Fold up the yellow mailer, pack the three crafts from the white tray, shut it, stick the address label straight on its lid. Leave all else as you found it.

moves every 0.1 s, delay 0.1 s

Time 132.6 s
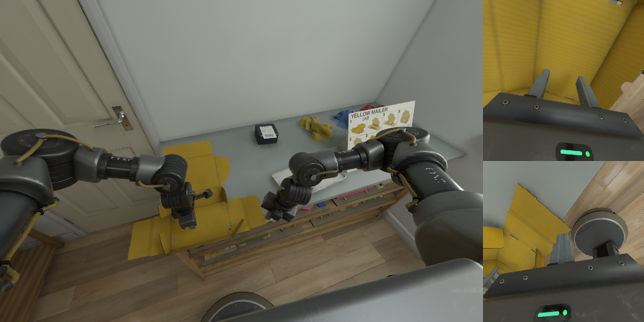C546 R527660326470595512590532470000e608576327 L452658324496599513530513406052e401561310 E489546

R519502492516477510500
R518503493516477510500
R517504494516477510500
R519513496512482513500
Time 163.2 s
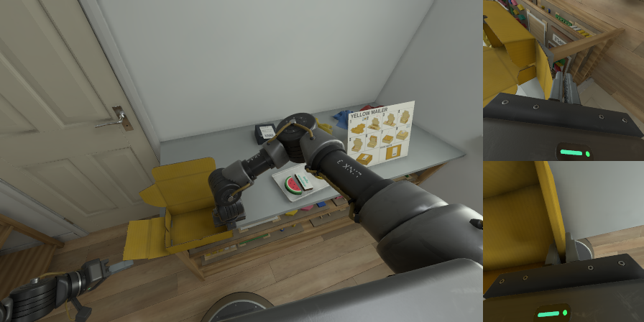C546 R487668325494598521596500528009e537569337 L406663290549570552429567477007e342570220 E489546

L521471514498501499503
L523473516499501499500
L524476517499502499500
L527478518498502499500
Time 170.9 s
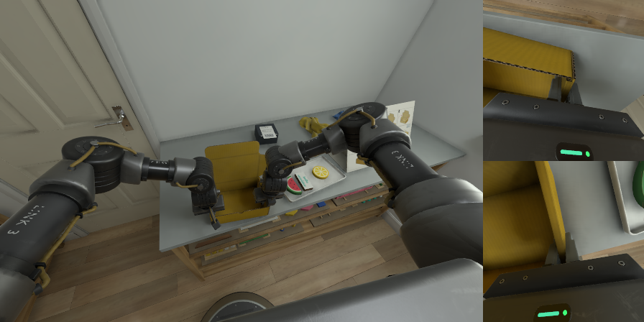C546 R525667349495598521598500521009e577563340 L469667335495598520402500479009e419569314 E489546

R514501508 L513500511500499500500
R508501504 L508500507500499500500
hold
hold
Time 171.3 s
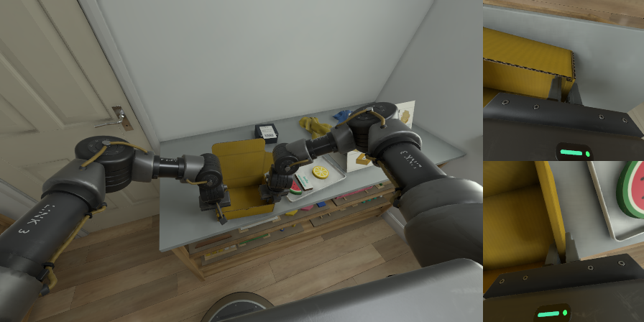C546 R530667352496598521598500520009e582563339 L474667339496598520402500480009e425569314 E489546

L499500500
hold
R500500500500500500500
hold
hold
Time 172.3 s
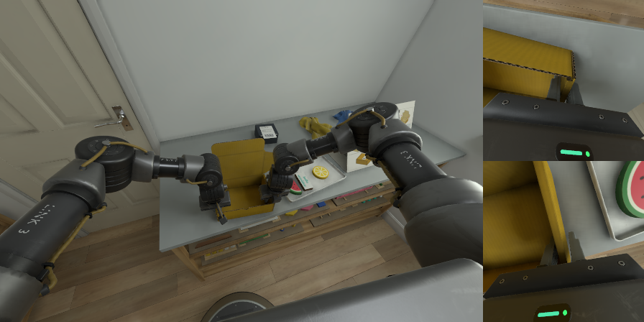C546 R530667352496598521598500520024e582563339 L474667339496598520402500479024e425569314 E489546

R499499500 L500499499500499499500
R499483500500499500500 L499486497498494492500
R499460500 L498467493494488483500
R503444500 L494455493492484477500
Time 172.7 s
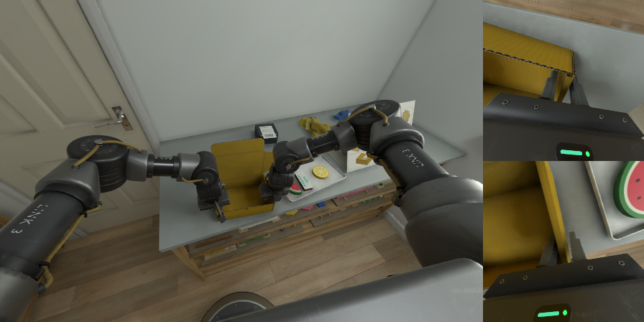C546 R529663351495598521598500521024e582561339 L473663338501598518404506473024e421568314 E489546

R510442499500499499516 L488453494491482475500
R528457502502497500500e534467489 L481455498490482473500
R547481505504495501531e552485481 L475459502490482473500
R555502516505494502500e559502476 L470461507490482474500
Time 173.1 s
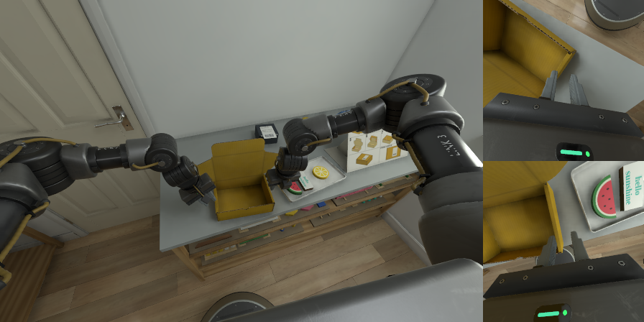C546 R541643353494597524597500525044e598545336 L467643337536593510424536446024e389564304 E489546

R548515529506494502524 L470462510491482474500
R539523539506494502500 L468463513491482474500
R532525544506494502500 L466464515491482474500
R522519535505495501500 L474474512493487480500
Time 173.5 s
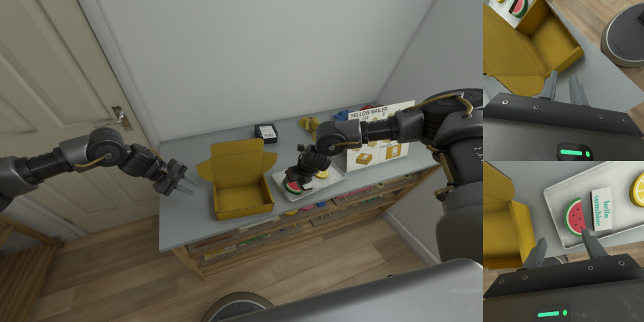C546 R555649364490595529595500532068e611549329 L455629341561579511451548427024e371565292 E489546

R510509517 L488488506
L499497501499499497500
hold
hold
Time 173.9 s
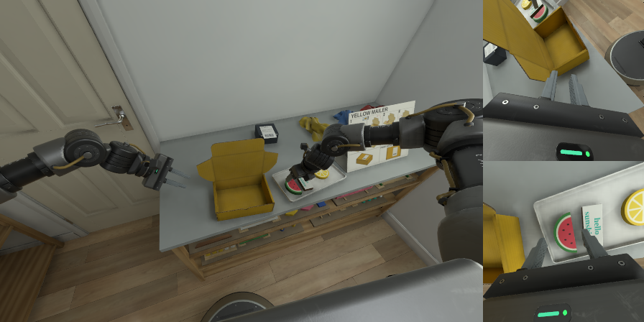C546 R559653371488594532594500535068e614553326 L450624343570571513464550421024e365567284 E489546

hold
hold
hold
hold
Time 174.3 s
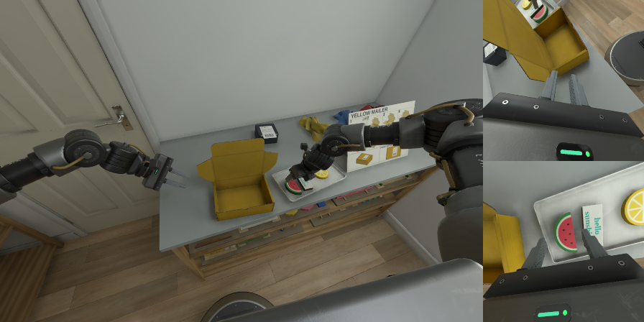C546 R559653371488594532594500535068e615553326 L451624343570571513464550421024e365567284 E489546

R499511499 L500500500
R497522498500501500500
R497529498
R498528499e492514504
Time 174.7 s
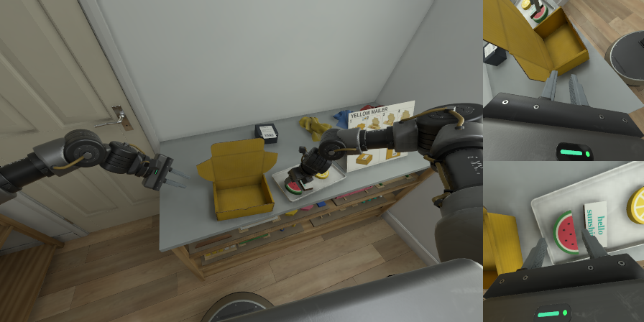C546 R558660371488594532594500534068e613558328 L450624343570571513464550421024e365567284 E489546

R500522500e493511503
R500514500
R500511499
R500509500 L500500500
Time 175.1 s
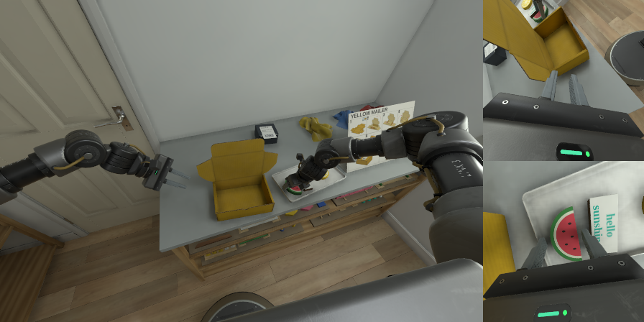C546 R558668371488594532594500534068e610562328 L450625343570571513464550421024e365567284 E489546

R500506500
hold
hold
R500499499500500500496
hold
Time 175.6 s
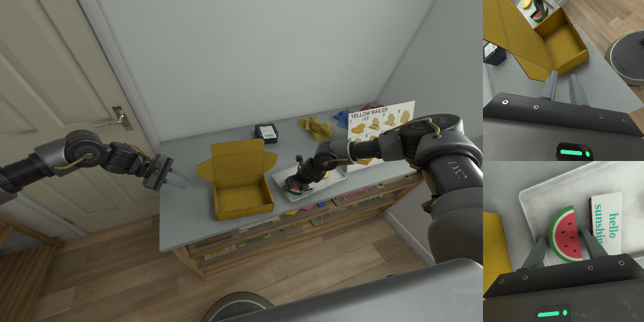C546 R558670370488594532594500534068e610564328 L450625343570571513464550421024e365567284 E489546

R500500500
R500500500500500500496
hold
R500500500500500500496
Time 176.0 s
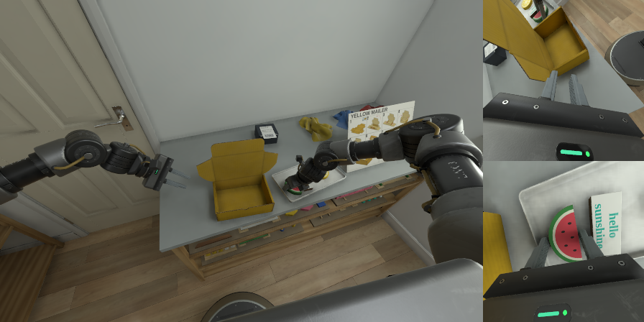C546 R558670370488594532594500534059e610564328 L450625343570571513464550421024e365567284 E489546

hold
R500500500500500500496
hold
R500500500500500500496
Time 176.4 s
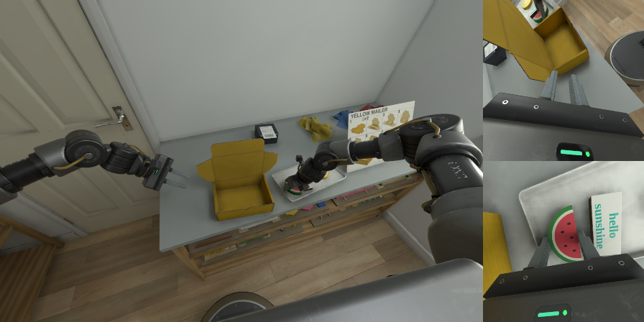C546 R558670370488594532594500534051e610564328 L450625343570571513464550421024e365567284 E489546

hold
R500500500500500500496
R500497500
R500484500
R500469500
R500461499
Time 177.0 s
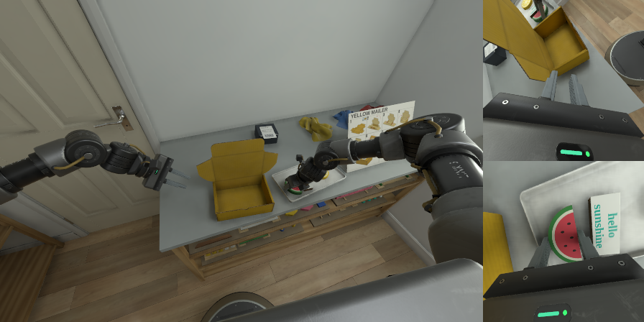C546 R558666370488594532594500534051e612560328 L450625343570571513464550421024e365567284 E489546

R500463499
R500476500
hold
hold
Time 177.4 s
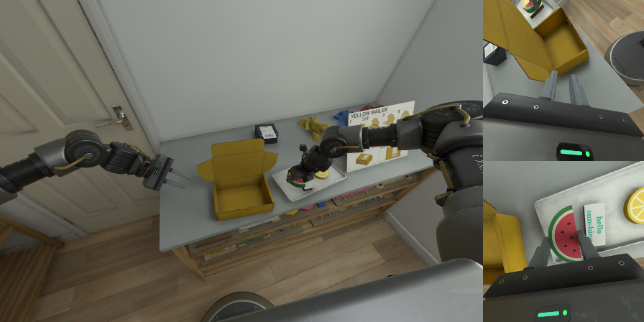C546 R559653371488594532594500534051e614554327 L450625343570571513464550421024e365567284 E489546

hold
hold
hold
R500499499
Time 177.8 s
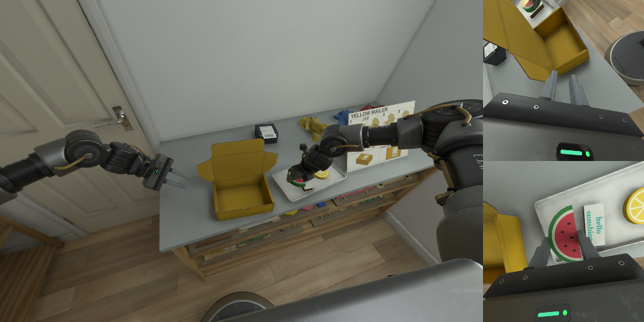C546 R558653370488594532594500534051e614554327 L450625343570571513464550421024e365567284 E489546

hold
hold
hold
R488488479500503500500
R474477459500506500500e488484508
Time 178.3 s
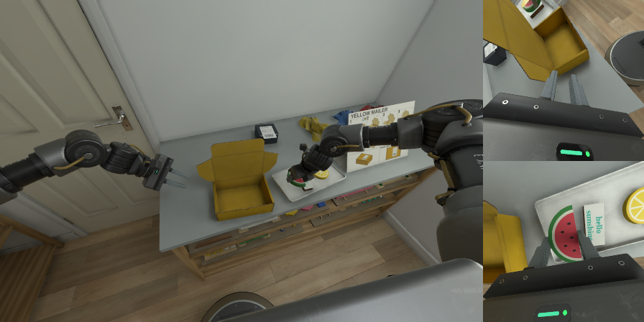C546 R558653370488594532594500534051e614554327 L450625343570571513464550421024e365567284 E489546

R461472453500508500500e471481518
R454476460500509500500e454482524
R444487478500508500500e435487529
R438499497500507499500e424497528
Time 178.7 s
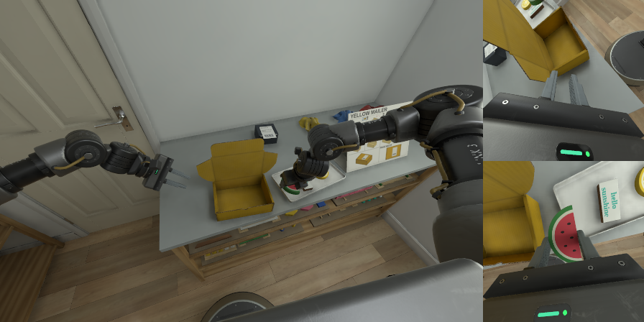C546 R545644355491594534597500525051e604548333 L450625343570571513464550421024e365567285 E489546

R436508513e427505521
R441516519e438514514
R458534516e456527507
R476548510500500501500e474539502
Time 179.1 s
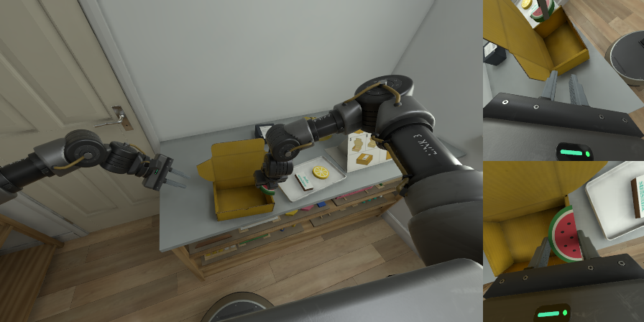C546 R521646357495594534598499518051e576549341 L451625343570571513464550421024e365567284 E489546

R491549504e489539499
R498536502e497528498
R501522500e499516498
R501514499
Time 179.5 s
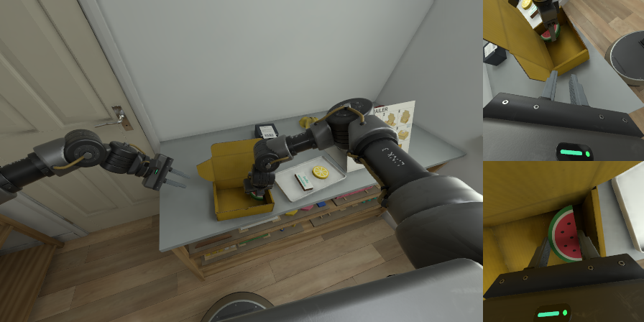C546 R514665359494594533598500518051e568564341 L450625343570571513464550421024e365567284 E489546

R501510499
R501509499
R501506500
hold
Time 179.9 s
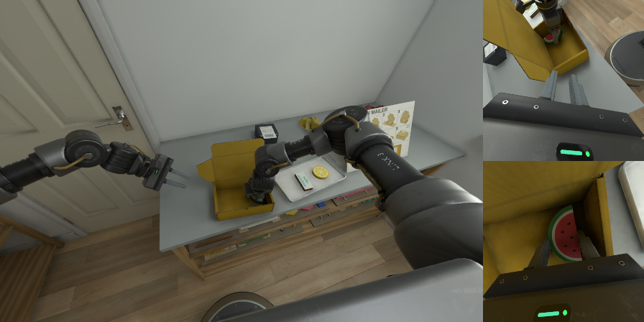C546 R514669359494594533598500518051e568567341 L450625343570571513464550421024e365567284 E489546

hold
hold
R499499500500500500510
R500500500500500500508
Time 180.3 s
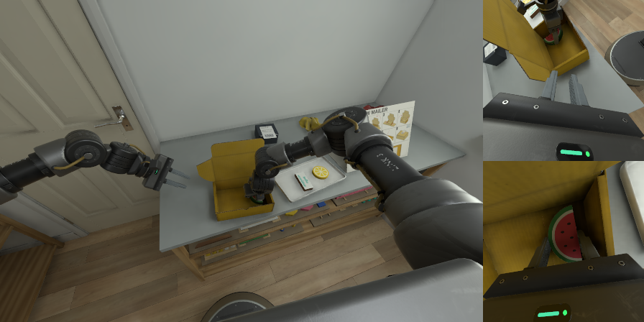C546 R514670359494594533598500518051e568567341 L450625343570571513464550421024e365567284 E489546

R500500500
hold
R500485499
R500458499
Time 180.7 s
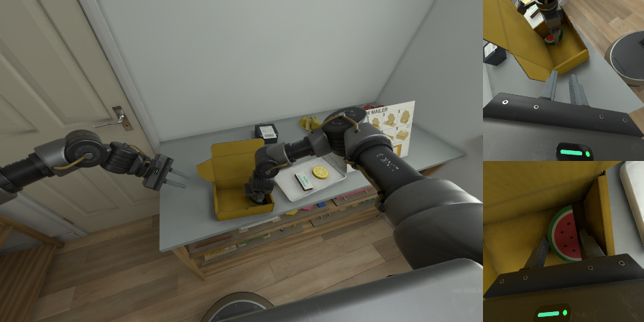C546 R514668359494594533598500518061e568566341 L450625343570571513464550421024e365567284 E489546

R505438495
R515436487e518451499
R532451482e531459496
R552474483500499500500e552478490
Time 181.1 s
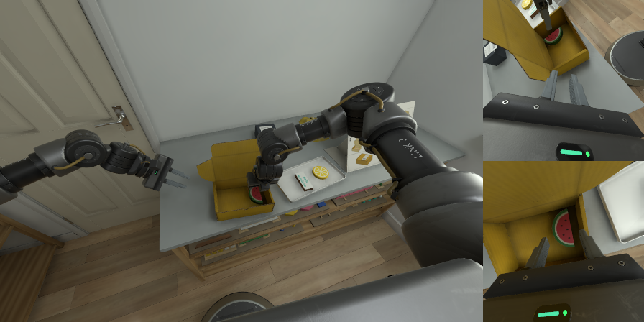C546 R520645355493594534598500519059e577548341 L451625343570570513464550421024e365567284 E489546

R566492489e568493483
R572499496499498500500e576499475
R572501504e577502467
R570503510e572504462
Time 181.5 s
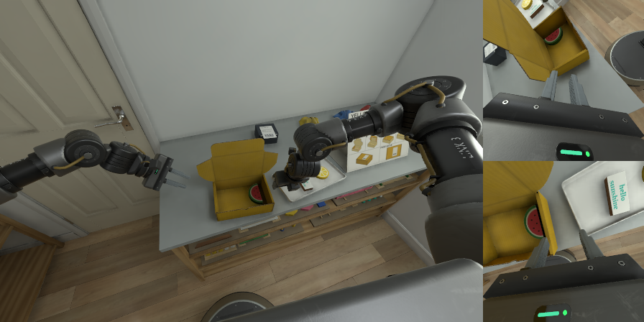C546 R547642353493594534598500521059e605546331 L450624343570571513464550421024e365567284 E489546

R563508521500499499500
R551515537500498500500
R541521550500498500500
R536524557
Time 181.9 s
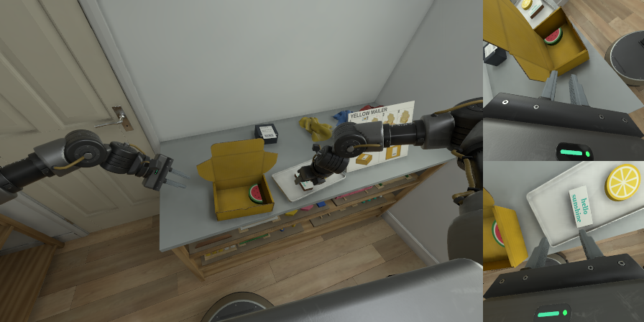C546 R569648367492594533597500523059e622551321 L450624343570571513464550421024e365567285 E489546

R525520546501499500500
R512510523
R502501506
hold
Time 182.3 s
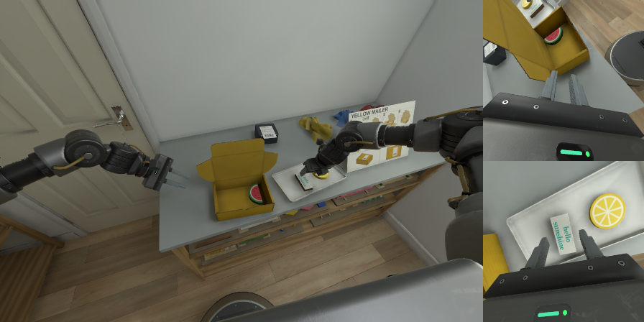C546 R576653378492594533597500524059e622554321 L450625343570571513464550421024e365567284 E489546

hold
hold
hold
R499501500
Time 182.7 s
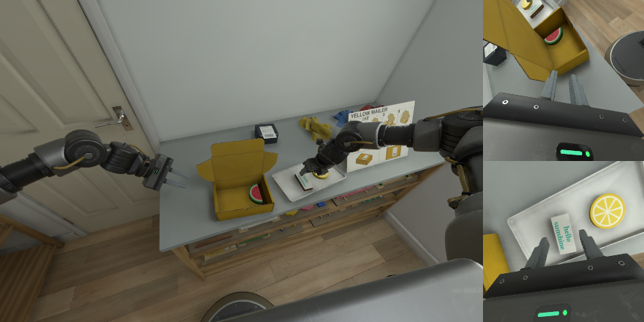C546 R576653379492594534597500524059e622554321 L450625343570571513464550421024e365567284 E489546

R499501500
hold
hold
hold
R499511500500498500500
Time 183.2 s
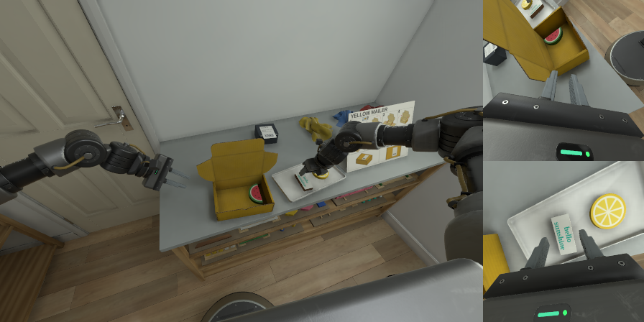C546 R576653379492594534597500524059e621554322 L450625343570571513464550421024e365567284 E489546

R498522500500497500500e493509505
R498529499
R499527500
R500522500
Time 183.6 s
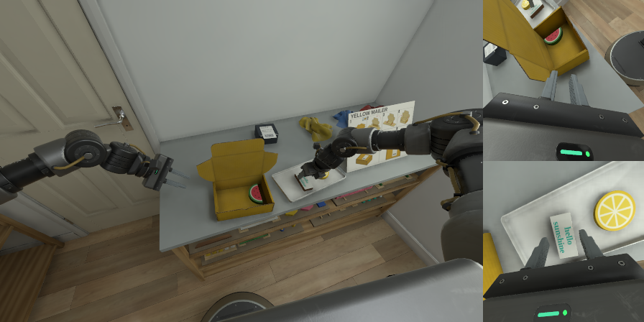C546 R575662379491594533597500526059e618559324 L450625343570571513464550421024e365567284 E489546

R500514500500500500500
R500510500
R500509500
R500506500
